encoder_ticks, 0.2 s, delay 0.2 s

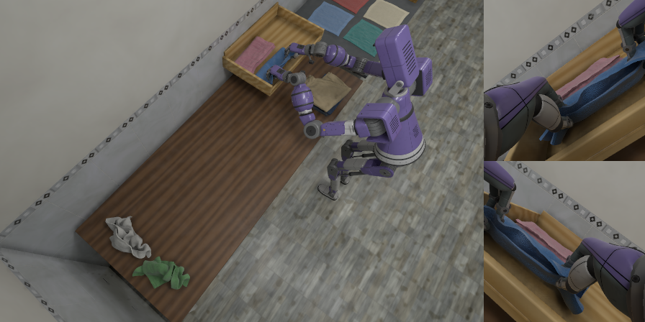R joints 82 14 -40 80 17 -59 27, 723 -36 201, 42 10 -90, 88 21 43, 3, tips 16 35 125, 22 52 126, 4 52 127, -12 45 120. L joints 75 21 -30 90 13 -66 29, 708 147 201, 43 -2 -90, -90 3 -43, 3, tips 16 -34 125, 21 -52 126, 4 -52 126, -12 -46 121. Torso joints 418. Base. Camera 120 1193 1583, 24 -33 -91, -77 -63 2
2986,2202,1593,2957,2245,1377,2360,3,16,35,125,22,52,126,4,52,127,-12,45,120,2901,2291,1704,3071,2192,1302,2384,3,16,-34,125,21,-52,126,4,-52,126,-12,-46,121,418,0,0,2048

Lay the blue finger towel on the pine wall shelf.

2996,2196,1593,2937,2253,1376,2352,0,19,68,109,19,31,117,5,39,120,-12,44,120,2908,2288,1704,3057,2197,1303,2378,0,20,-70,109,19,-30,116,5,-42,121,-12,-44,119,418,0,0,2048
